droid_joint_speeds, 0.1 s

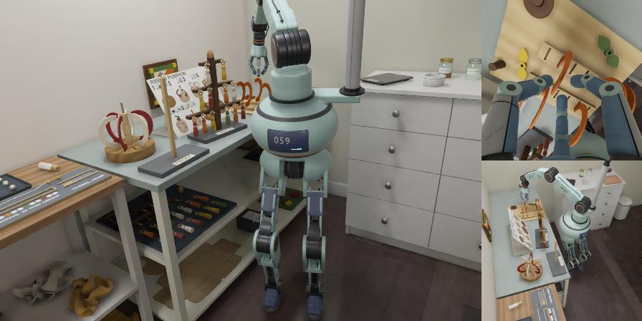R joints 157 60 65 6 53 127, -646 -273 944, -12 -9 -99, 30 95 -12, 30, tips 0 -23 146, 20 11 147, -19 12 147. Torso joints 288. Base. Camera 1241 202 1283, -87 -28 -40, -28 96 -7

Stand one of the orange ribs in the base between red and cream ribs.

[0.00, 0.10, 0.06, 0.05, -0.20, -0.09, 0.79, 0.000, 0.000, 0.000, 0.000, 0.000, 0.000, 0.000, 0.000, 0.000, 0.000, 0.000, 0.000, 0.00]
